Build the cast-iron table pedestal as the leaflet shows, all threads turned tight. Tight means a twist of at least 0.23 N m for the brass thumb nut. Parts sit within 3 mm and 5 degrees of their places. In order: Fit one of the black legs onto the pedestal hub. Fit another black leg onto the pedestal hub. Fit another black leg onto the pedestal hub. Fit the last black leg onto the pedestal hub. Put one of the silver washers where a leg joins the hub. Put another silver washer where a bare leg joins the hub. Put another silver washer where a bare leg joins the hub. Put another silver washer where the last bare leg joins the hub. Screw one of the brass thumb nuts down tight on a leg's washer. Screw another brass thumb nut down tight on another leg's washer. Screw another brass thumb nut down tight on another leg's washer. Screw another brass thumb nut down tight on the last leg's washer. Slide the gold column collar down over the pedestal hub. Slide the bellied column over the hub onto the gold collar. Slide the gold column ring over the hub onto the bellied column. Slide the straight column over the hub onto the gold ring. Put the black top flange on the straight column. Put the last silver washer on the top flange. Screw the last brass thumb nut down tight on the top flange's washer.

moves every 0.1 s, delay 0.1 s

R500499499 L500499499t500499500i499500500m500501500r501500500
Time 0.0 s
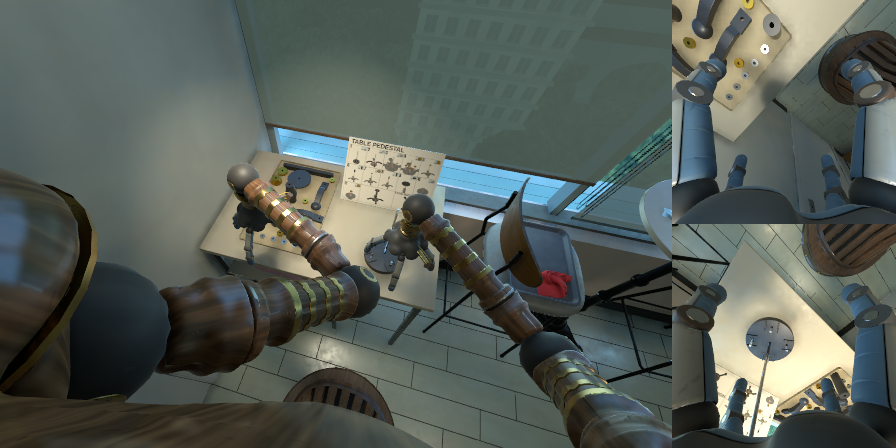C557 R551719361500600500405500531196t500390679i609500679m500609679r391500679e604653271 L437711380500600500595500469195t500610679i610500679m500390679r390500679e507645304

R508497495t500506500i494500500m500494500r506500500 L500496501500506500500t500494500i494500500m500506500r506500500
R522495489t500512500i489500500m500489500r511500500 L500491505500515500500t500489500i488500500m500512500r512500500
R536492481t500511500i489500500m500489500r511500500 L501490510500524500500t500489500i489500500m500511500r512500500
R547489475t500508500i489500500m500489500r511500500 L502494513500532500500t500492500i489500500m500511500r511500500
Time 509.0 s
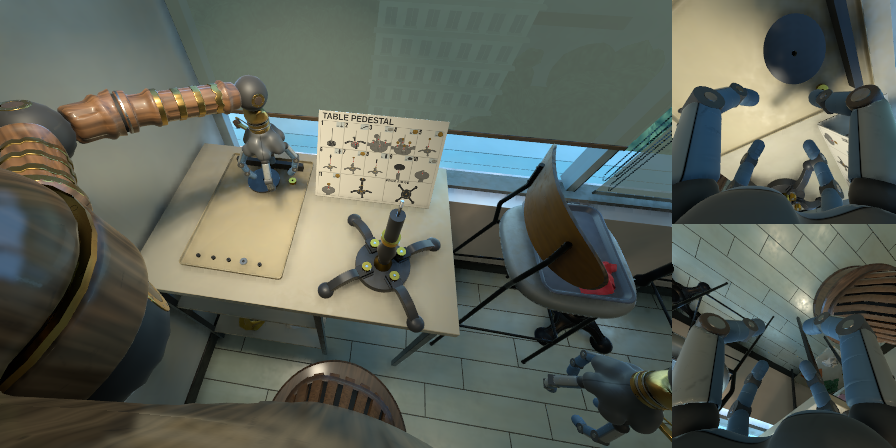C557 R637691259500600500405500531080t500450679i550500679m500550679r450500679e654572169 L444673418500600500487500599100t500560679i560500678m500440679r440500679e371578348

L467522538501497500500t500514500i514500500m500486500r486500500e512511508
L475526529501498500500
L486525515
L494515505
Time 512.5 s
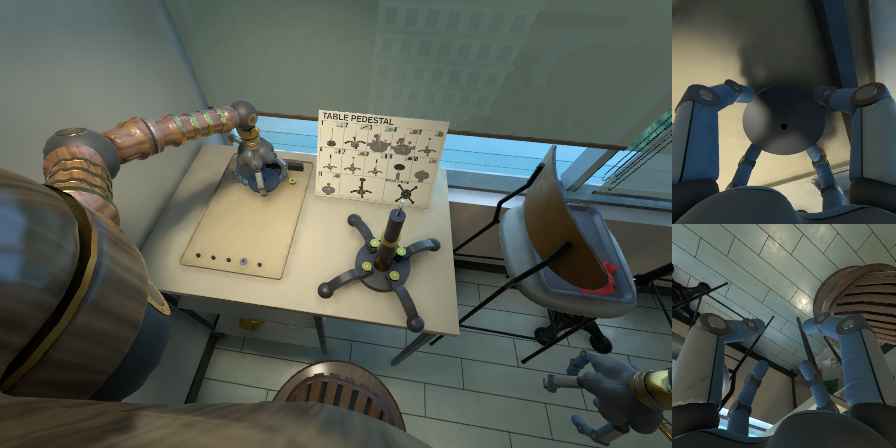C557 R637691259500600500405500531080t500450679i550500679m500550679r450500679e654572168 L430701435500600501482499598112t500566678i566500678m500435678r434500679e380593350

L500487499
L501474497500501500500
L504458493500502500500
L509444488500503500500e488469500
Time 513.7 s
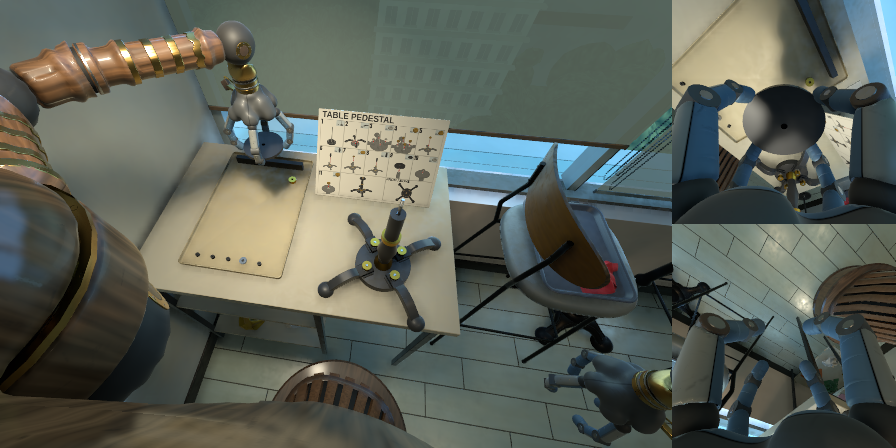C557 R637691259500600500405500531080t500450679i550500679m500550679r450500679e654572168 L445642418500600501498499600112t500566679i566500678m500435678r434500679e369562346

L524445473499507500500e506472503
L528448470499508500500e507472503
L532453465499509499500e509475504
L535459461499510499500e510478505
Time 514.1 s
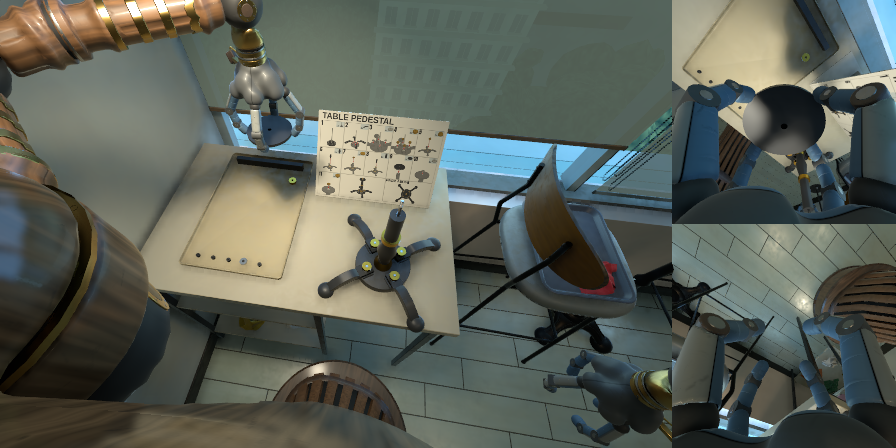C557 R637691259500600500405500531080t500450679i550500679m500550679r450500679e654572168 L456620406499600501509499600112t500566679i566500678m500435678r434500679e369549346

L538466458499511500500e515481509
L540474456499512500500e518486512
L543482454499513499500e521489514
L544488453499513499500e525492517
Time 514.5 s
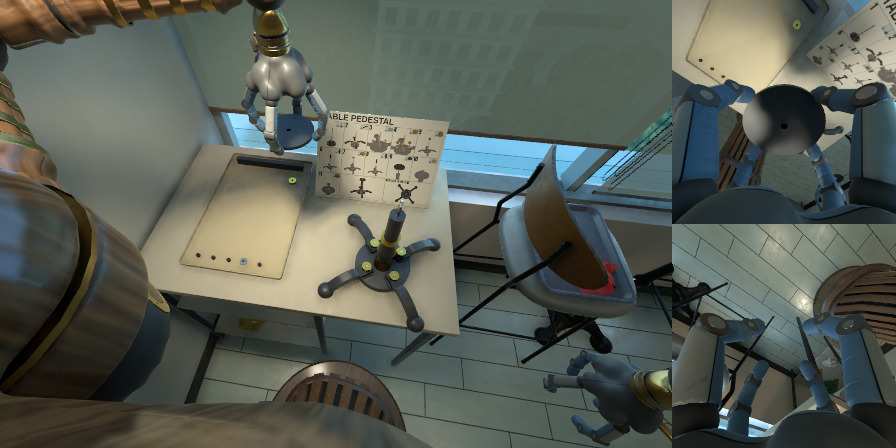C557 R637691259500600500405500531080t500450679i550500679m500550679r450500679e654572168 L473608388500600501526499597112t500566679i566500678m500435678r434500679e374541349

L543493452499512500500e528493519
L543496451499513500500e533496521
L544497452499513499500e537498522
L544497452499513499500e542496522
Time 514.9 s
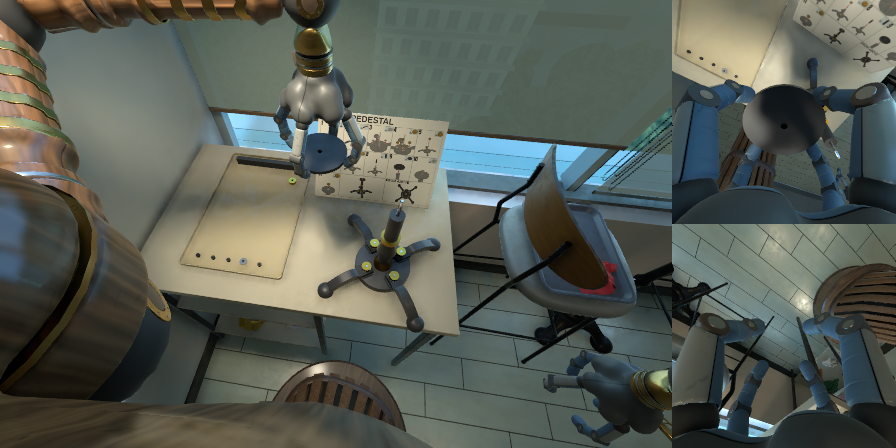C557 R637691259500600500405500531080t500450679i550500679m500550679r450500679e654572168 L492606367499600501545499590112t500566679i566500678m500435678r434500679e386537357

L543498452499513499500i468502492m501532492e546494521
L543498453499512499500e550496520
L542498454499512499500e553496518
L541498457499512499500e556496515
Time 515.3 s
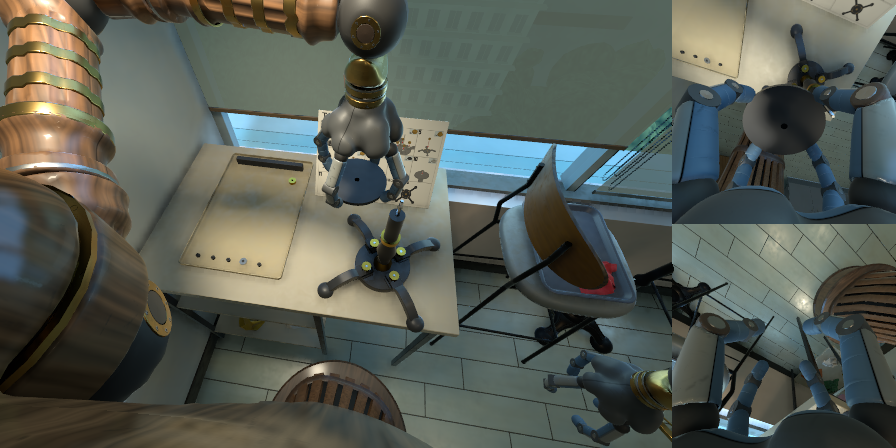C557 R637691259500600500405500531080t500450679i550500679m500550679r450500679e654572169 L511606347500600501561500580112t500566679i566500678m501435678r434500679e406534366

L540498460500512499500e557499513
L537499468500511499500e552502510
L532500480499510499500e542503506
L522501494499507499500e527504503
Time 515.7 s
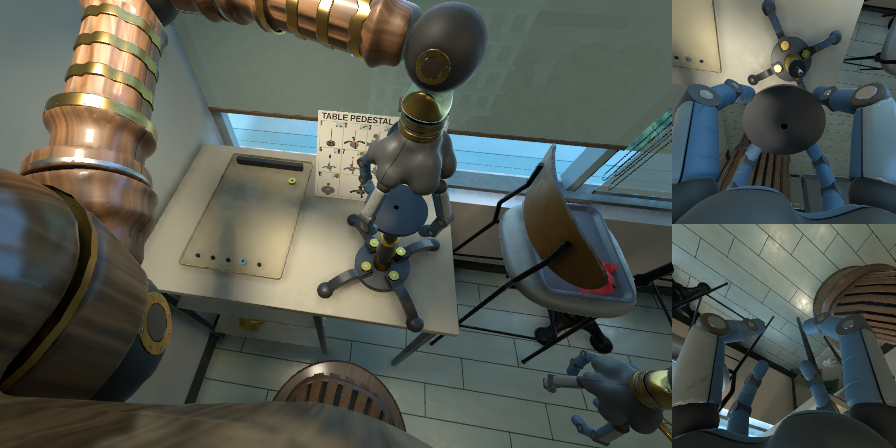C557 R637692259500600500405500531080t500450679i550500679m500550679r450500679e653572169 L528607331500600501574500568112t500566679i566500678m501435678r434500679e430533372

L510503506e510506502
L501503509e501506501
L497500505e499503500
Le501501500
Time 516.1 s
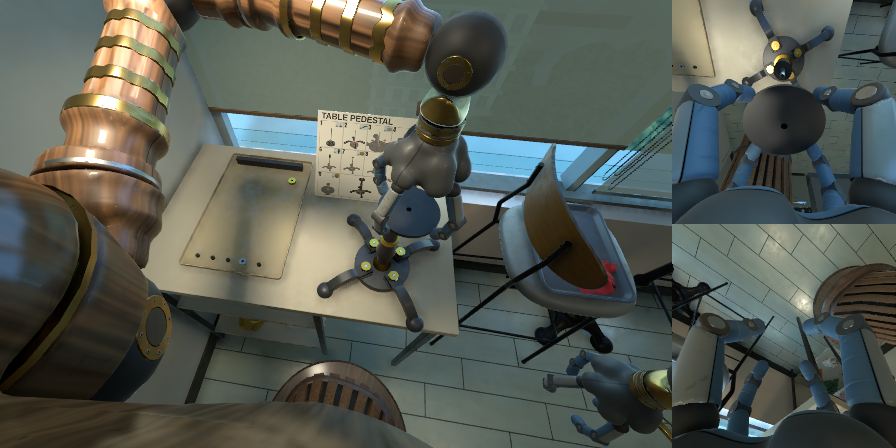C557 R637691259500600500405500531080t500450679i550500679m500550679r450500679e654572169 L533609333500600500577500564112t500566679i566500678m501435678r434500679e437535373

hold
hold
hold
L499500510
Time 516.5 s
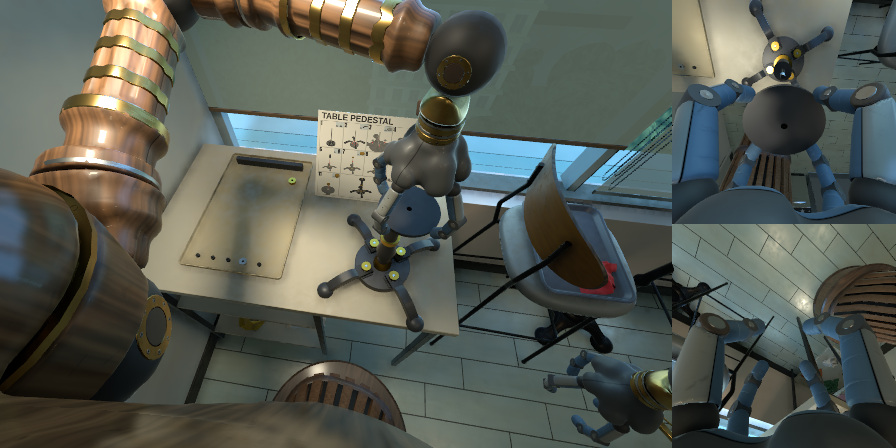C557 R637691259500600500405500531080t500450679i550500679m500550679r450500679e654572169 L533609333500600500577500564112t500566679i566500678m501435678r434500679e436535373

L500503521
L500504526e494506501
L499504526e495503500
L499504521
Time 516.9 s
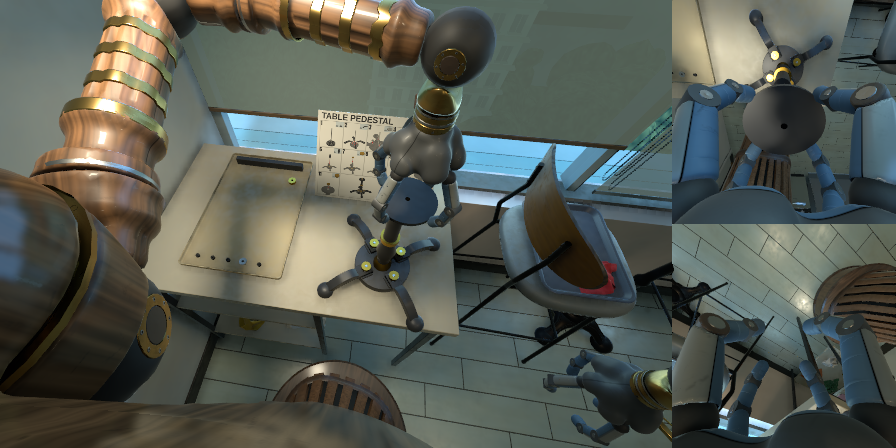C557 R637691259500600500405500531080t500450679i550500679m500550679r450500679e654572168 L534612342500600500577500564112t500566679i566500678m501435678r434500679e434538373

L500504514
L500502507
Li467501492r532502492
L498498499
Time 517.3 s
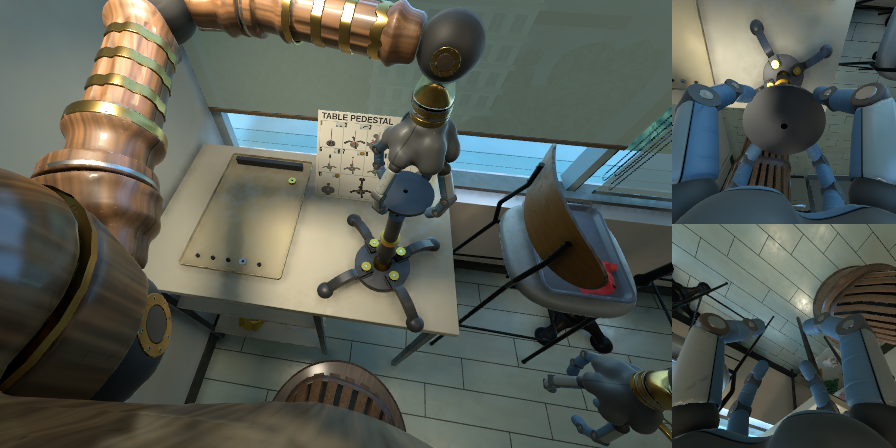C557 R637691259500600500405500531080t500450679i550500679m500550679r450500679e654572168 L534614348500600500576500564112t500566679i566500678m501435678r434500679e433540373

L497499498
hold
L498498498
L499498498
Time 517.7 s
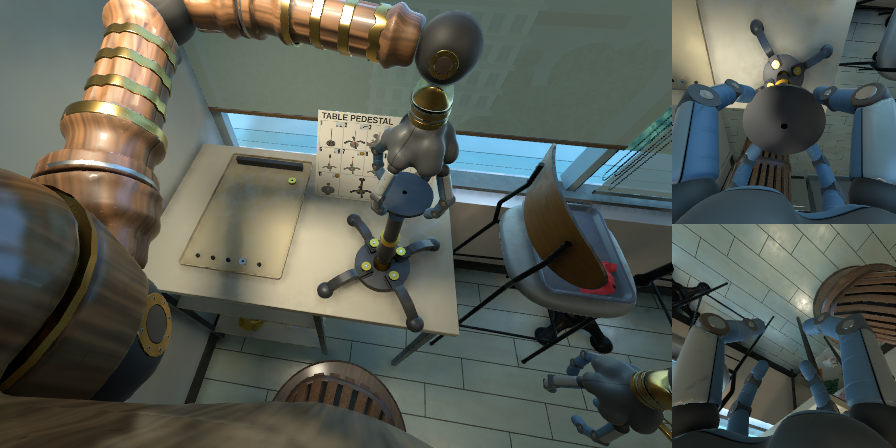C557 R637691259500600500405500531080t500450679i550500679m500550679r450500679e654572168 L534615348500600500576500564112t500567679i566500678m501435678r434500679e432540374

L500498499
L500498500
L500498500
L499498500
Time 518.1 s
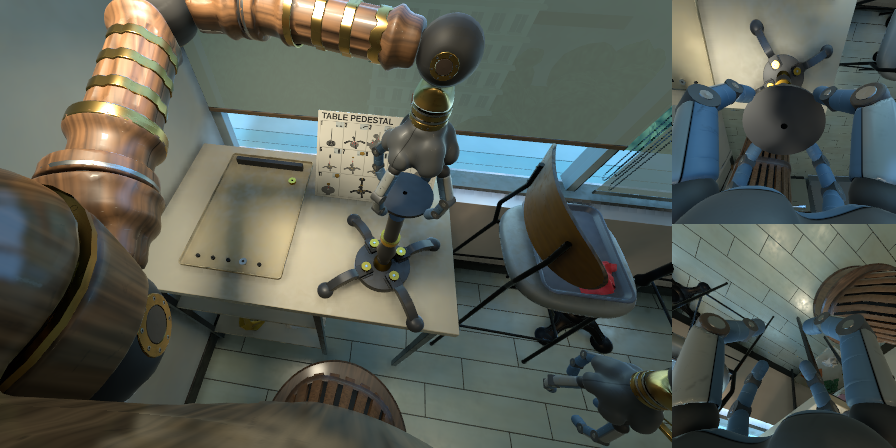C557 R637691259500600500405500531080t500450679i550500679m500550679r450500679e654572168 L534615348500600500576500564112t500566679i566500678m501435678r434500679e433541374

L498498500
L497498499
L497499498
L498499498
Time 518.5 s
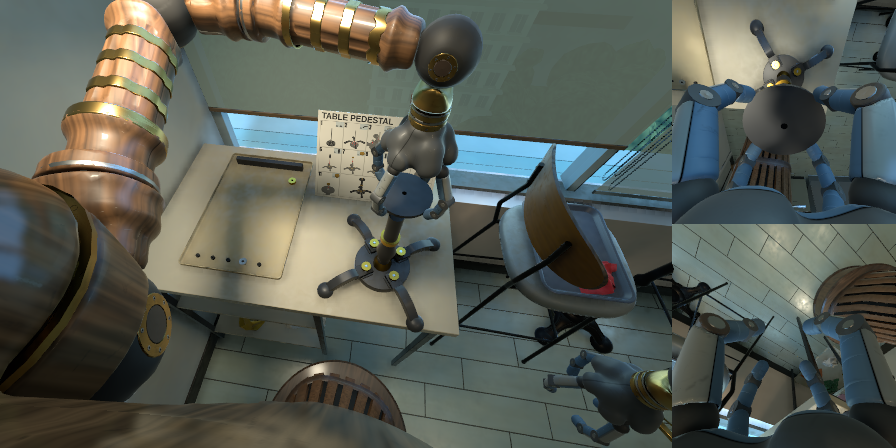C557 R637691259500600500405500531080t500450679i550500679m500550679r450500679e654572168 L534616348500600500576500564112t500567679i566500678m501435678r434500679e432541374

L499500499
hold
hold
hold
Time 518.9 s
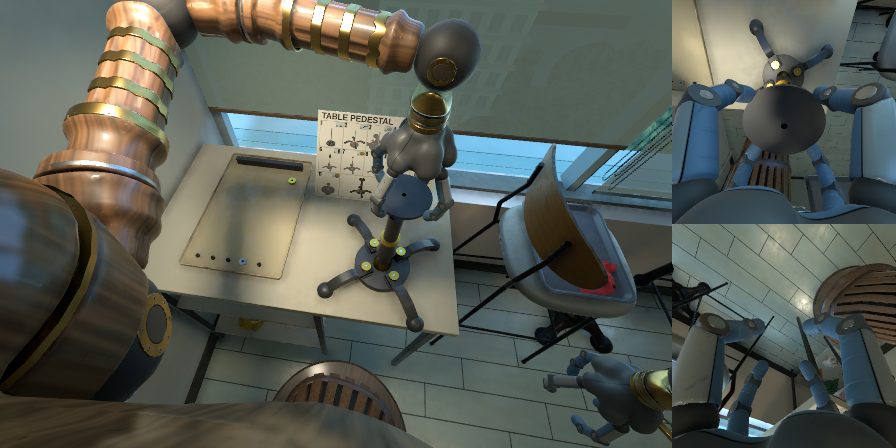C557 R637691259500600500405500531080t500450679i550500679m500550679r450500679e654572168 L534617348500600500576499564112t500567679i566500678m501435678r434500679e433542374

L499508499e502504501
L498519499e502510502
L498520499e503512502
L498520499i467500492m499532492r532500492e503512502
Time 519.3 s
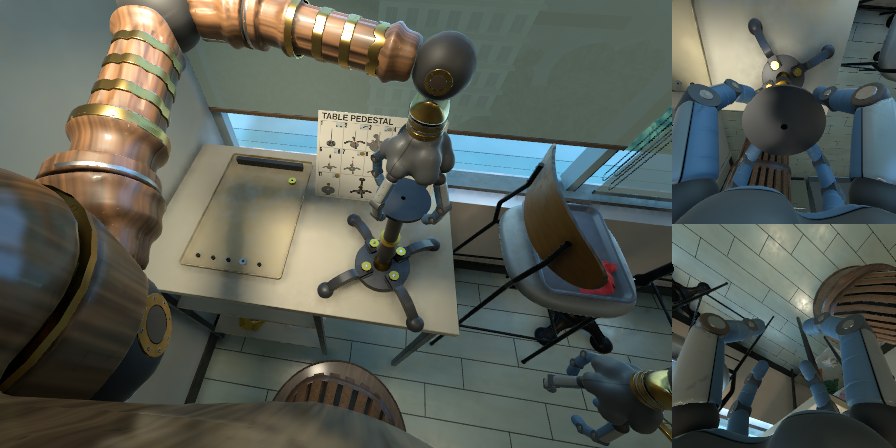C557 R637691259500600500405500531080t500450679i550500679m500550679r450500679e654572169 L534620348501600501576499564112t500566678i566500678m501435678r435500678e433544375

L498523500e502514502
L499508500e500507501
L498500498e501501500
Le501499500
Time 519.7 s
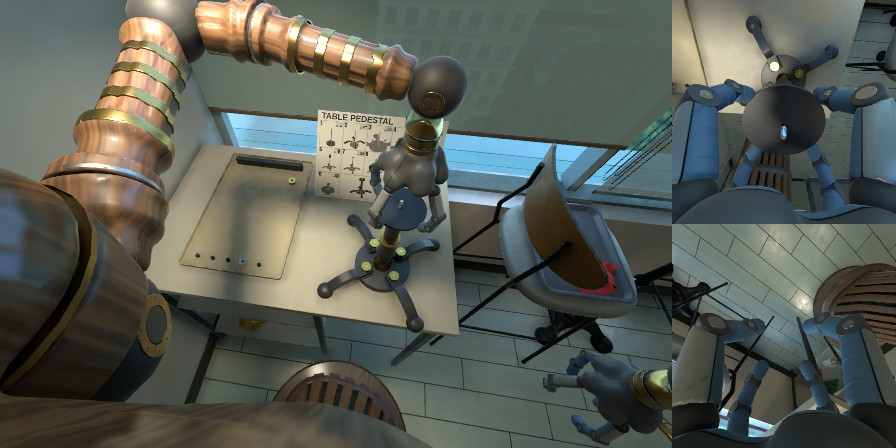C557 R637691259500600500405500531080t500450679i550500679m500550679r450500679e654572168 L534628348500600500576500564112t500566678i566500678m501435678r435500679e433548374

hold
hold
L499497500
hold
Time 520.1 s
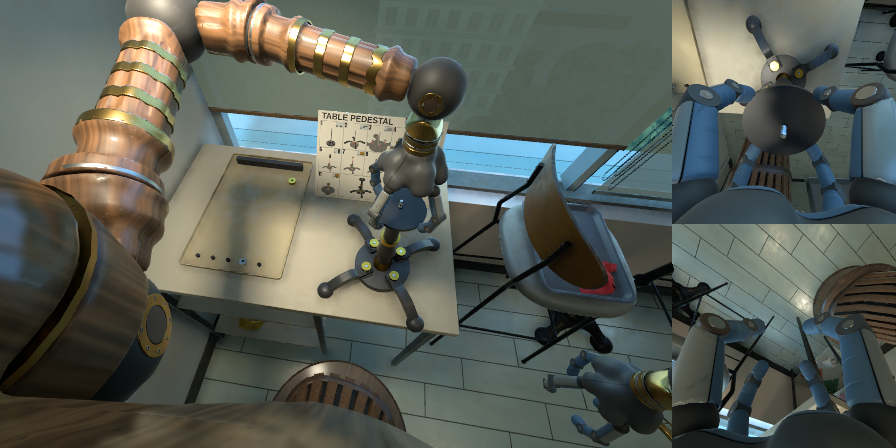C557 R637691259500600500405500531080t500450679i550500679m500550679r450500679e654572168 L534628348500600500576499564112t500567678i566500678m501435678r435500679e433548375

L498499499t500482497i473500495m500526495r526500495
Lt500493499i490500499m500510499r510500499
Lt500501500i501500500m500499500r499500500
Lt500501500r499500500
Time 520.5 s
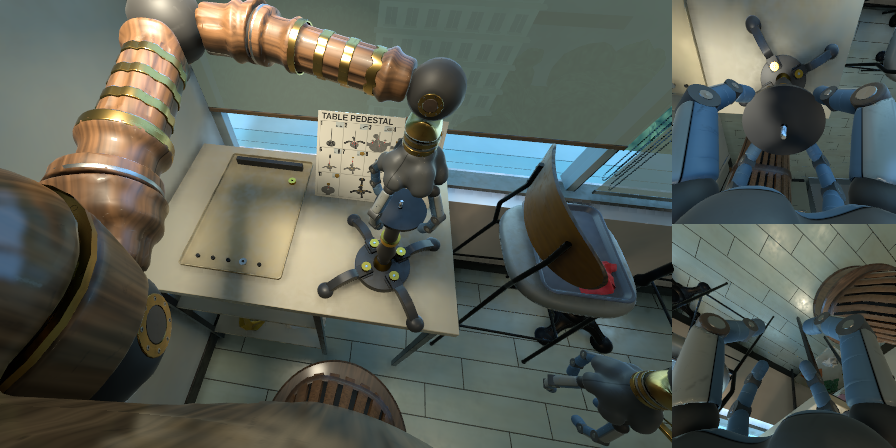C557 R637691259500600500405500531080t500450679i550500679m500550679r450500679e654572168 L534628348501600500576499564114t500567679i567500679m501434679r434500679e433548375

Lt500502500i501500500m500499500r499500500
Lt500502500i501500500m500499500r498500500
Lt500505500i504500500m500495500r495500500
Lt500508500i509500500m500490500r491500500
Lt500506500i507500500m499492500
Lr496500500
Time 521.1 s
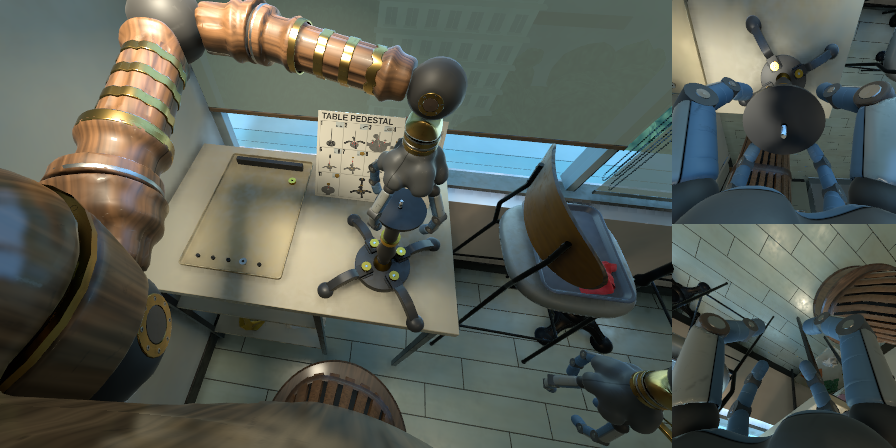C557 R637692259500600500405500531080t500450679i550500679m500550679r450500679e654572169 L534628348501600500576499564127t500574679i573500679m501428679r427500679e433548375

L499498499
L499487499
L499474500e500485498
L498468499e500481497
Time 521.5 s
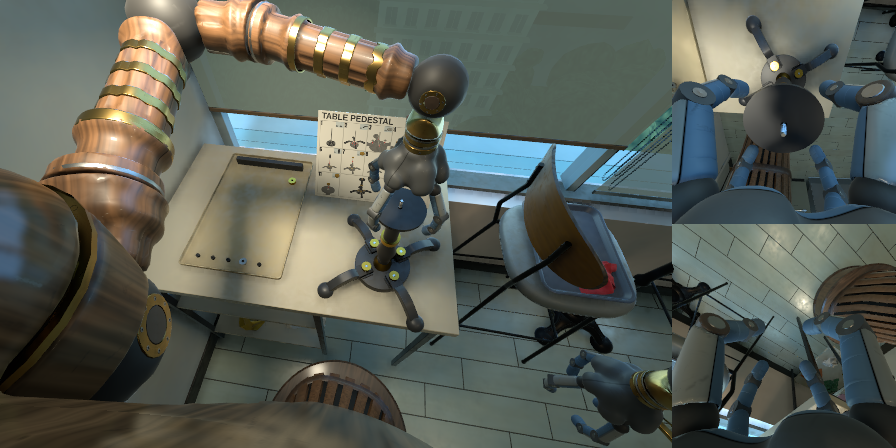C557 R637691259500600500405500531080t500450679i550500679m500550679r450500679e654572169 L534626348500600500577499564134t500577679i576500679m500423679r424500679e433547375

L498470499e500484497
L499481499
hold
hold
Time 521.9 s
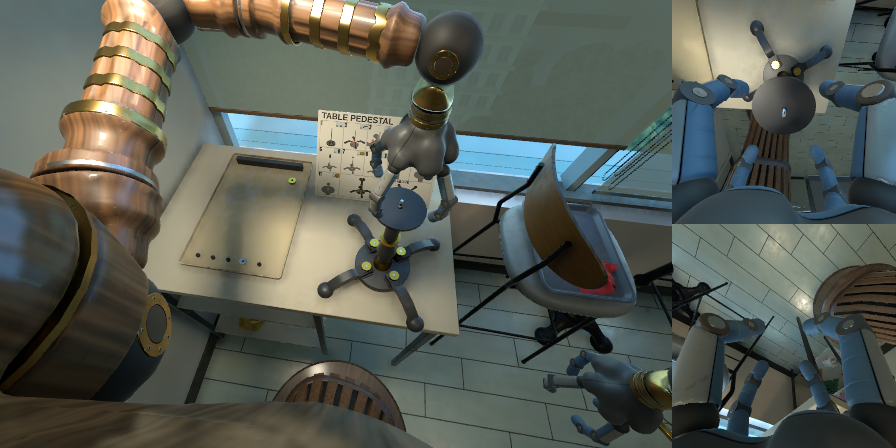C557 R637691259500600500405500531080t500450679i550500679m500550679r450500679e654572169 L534614348501600501576499564134t500577679i576500679m500423679r424500679e433540374

hold
hold
hold
hold
L497500499
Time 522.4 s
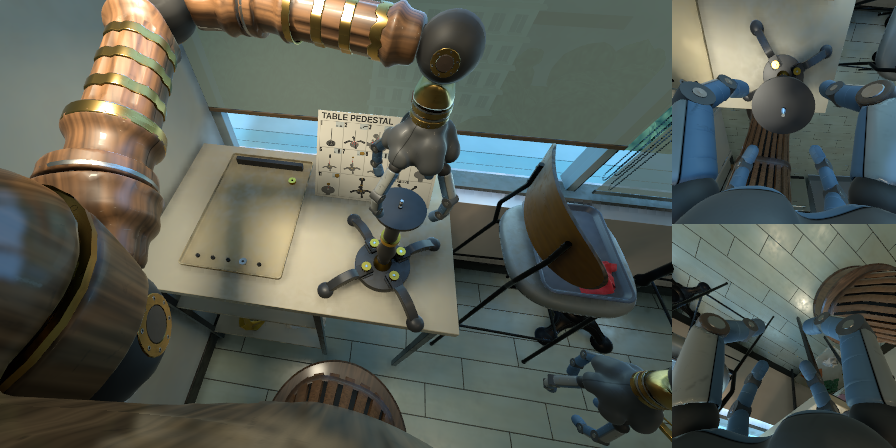C557 R637691259500600500405500531080t500450679i550500679m500550679r450500679e654572169 L534614348500600500576499564134t500577679i576500679m500423679r424500679e433540374

hold
hold
hold
R499498499 L499498499
R499494499e501496502 L499494499e502495500
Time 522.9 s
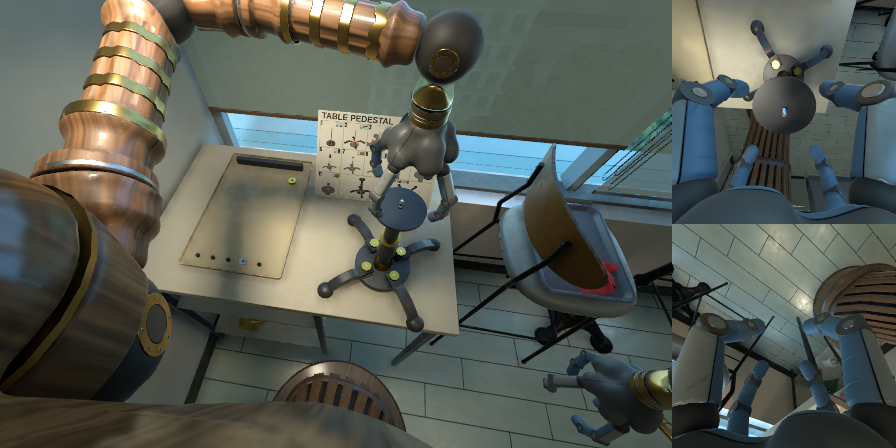C557 R637691259500600500405500531080t500450679i550500679m500550679r450500679e654572169 L534614348500600500576499564134t500577679i576500679m500423679r424500679e432540374

R499489500e501490502 L498489499e502490500
R499484500e501485503 L498484499e502485501
R498479499e501481502 L498479499e502481501
R498475499e501477502 L498475499e502477500
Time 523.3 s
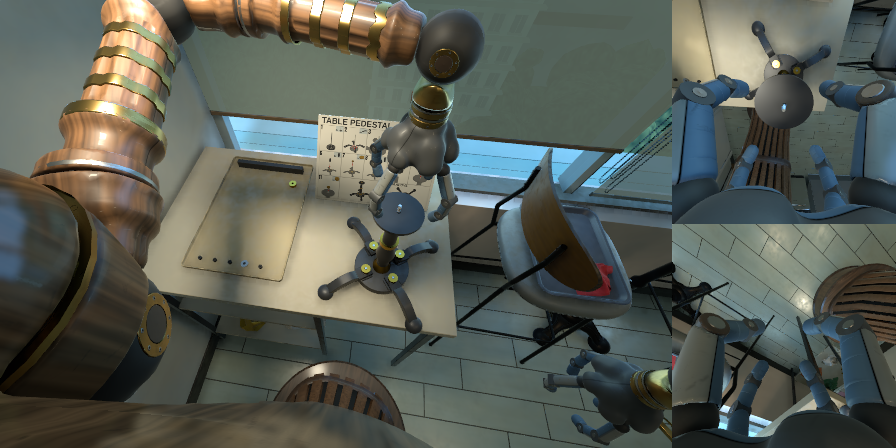C557 R637692259500600500405500531080t500450679i550500679m500550679r450500679e654573169 L534614348500600500576499564134t500577679i576500679m500423679r424500679e432541374

R499471499e501474501 L498472499e501476500
R499472499e501475501 L499473499e502477500
R499476499e501478502 L499476499e502479500
R499480500e501482503 L498480499e502481500
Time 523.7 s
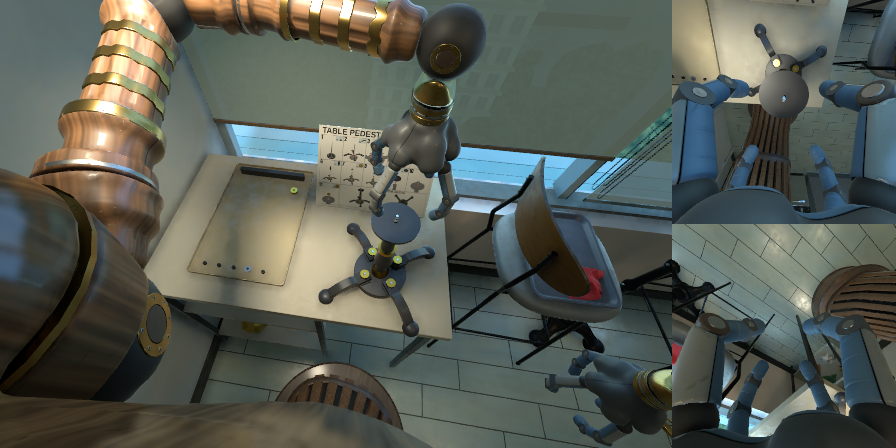C557 R637690259500600500405500531080t500450679i550500679m500550679r450500679e654572168 L534613348501600500576499564134t500577679i576500679m500423679r424500679e432540373

R499480500e501481503 L498480500e501481500
R499479499e501480502 L498479500e502481500
R498480499e501481502 L498480499e502481500
R498481499e501483502 L498481498e502482501
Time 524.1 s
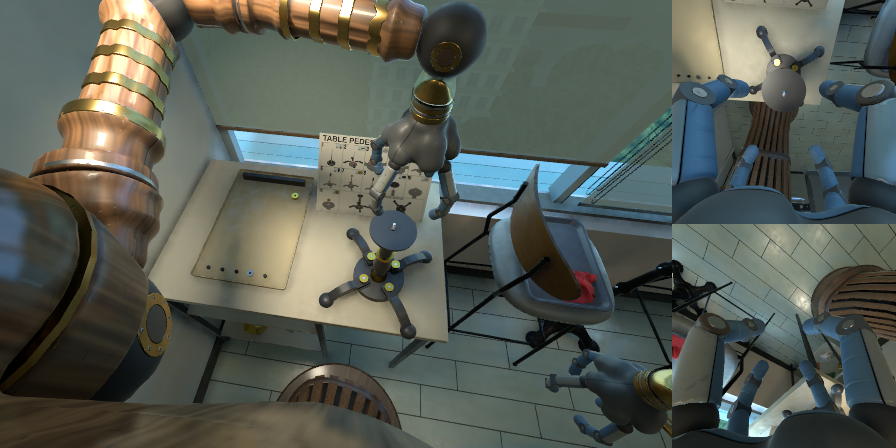C557 R637689259500600500405500531080t500450679i550500679m500550679r450500679e654571168 L534612348500600500576499564134t500577679i576500679m500423679r424500679e432540373

R498479499e501480502 L498479499e502481501
R499476499e501478502 L499477499e502479500
R499479500e501481502 L498480499e502481500
R499480499e501482502 L498480499e502481500
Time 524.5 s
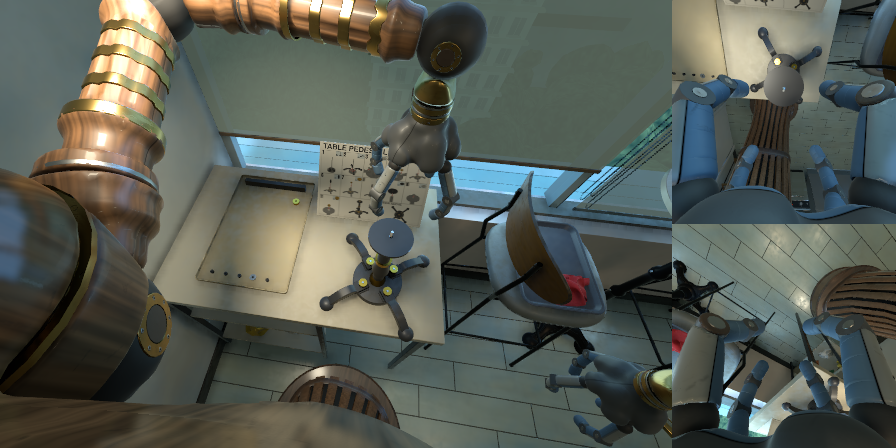C557 R637689259500600500405500531080t500450679i550500679m500550679r450500679e654571168 L534612348501600500576499564134t500577679i576500679m500423679r424500679e432540373

R499481499e501482502 L498481499e502482500
R498482499e501483502 L498482499e502483501
R498480499e501482503 L498481499e502482501
R499480500e501481503 L498481499e502480501
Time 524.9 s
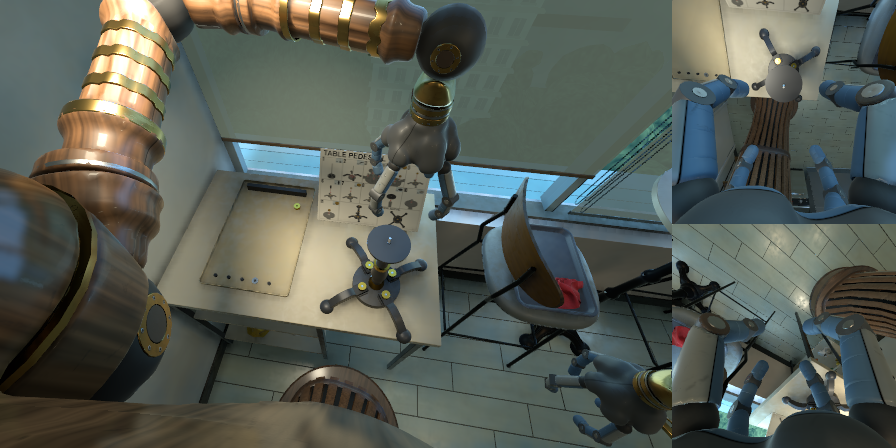C557 R637690259500600500405500531080t500450679i550500679m500550679r450500679e654572168 L534613348500600500576499564134t500577679i576500679m500423679r424500679e432540373

R499485500e501485503 L498485499e502483501
R498491499 L499491499e501491501
L499496499
hold
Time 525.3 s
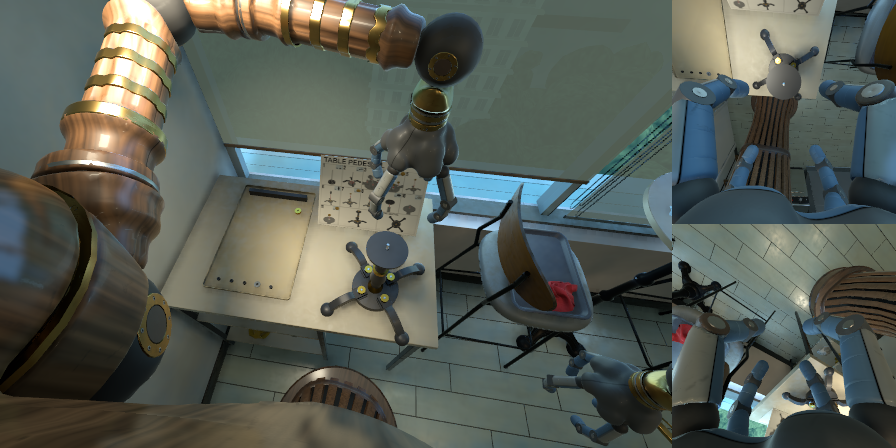C557 R637692259500600500405500531080t500450679i550500679m500550679r450500679e654572169 L534615348500600500576500564134t500577679i576500679m500423679r424500679e432540374

hold
hold
L490507510500491500500t500496500i496500500m500504500r503500500
L482517521500480500500t500491500i491500500m500509500r509500500
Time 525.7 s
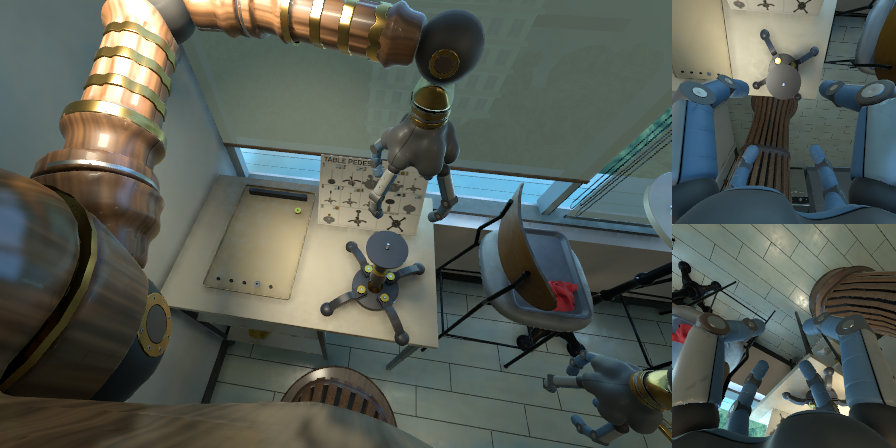C557 R637692259500600500405500531080t500450679i550500679m500550679r450500679e653572168 L534615348500600500575499566134t500577679i576500679m500423679r424500679e432540374

L474525531500471499500t500488500i488500500m500512500r512500500e471511498
L469530537500465500500t500488500i488500500m500512500r512500500e468512497
L467533537500462500500t500488500i488500500m500512500r512500500e469515496
L467534534500462500500t500488500i488500500m500512500r512500500e471516495
